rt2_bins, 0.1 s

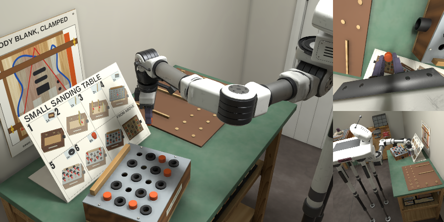R 694 256 977, 1 0 -100, -51 86 0, 22. Base. Camera 19 1117 1758, 47 -68 -57, -82 -57 0

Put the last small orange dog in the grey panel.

0 120 144 131 128 128 131 255 128 128 128
